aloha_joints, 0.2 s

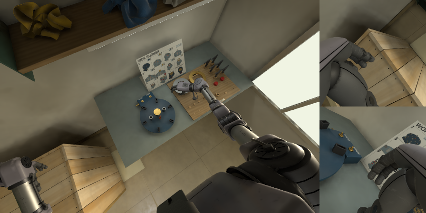R joints 12 28 63 84 -53 -78, 519 -380 99, 25 21 -95, 72 61 32, 50, tips 15 14 124, 23 79 125, 5 79 126, -11 40 66, -27 37 60. L joints 12 37 99 23 -105 0, 410 524 292, -54 21 -82, -84 -13 52, 96, tips 15 12 123, 26 -105 124, 5 -106 125, -16 -106 122, -40 -102 103. Torso joints 786. Base. Camera 208 -29 943, 31 -19 -93, -53 -85 0
[0.209, 0.654, 1.720, 0.410, -1.833, 0.006, 1.00, 0.015, 0.012, 0.123, 0.026, -0.105, 0.124, 0.005, -0.106, 0.125, -0.016, -0.106, 0.122, -0.040, -0.102, 0.103, 0.218, 0.489, 1.098, 1.459, -0.919, -1.359, 0.52, 0.015, 0.014, 0.124, 0.023, 0.079, 0.125, 0.005, 0.079, 0.126, -0.011, 0.040, 0.066, -0.027, 0.037, 0.060, 0.786, 0.000, 0.000, 0.000]

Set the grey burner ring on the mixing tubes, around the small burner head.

[0.208, 0.653, 1.720, 0.408, -1.834, 0.005, 1.00, 0.015, 0.012, 0.123, 0.026, -0.105, 0.124, 0.005, -0.106, 0.125, -0.016, -0.106, 0.122, -0.040, -0.102, 0.103, 0.220, 0.490, 1.095, 1.462, -0.920, -1.362, 0.52, 0.015, 0.014, 0.125, 0.023, 0.079, 0.125, 0.005, 0.079, 0.126, -0.011, 0.040, 0.066, -0.027, 0.037, 0.060, 0.786, 0.000, -0.049, 0.000]
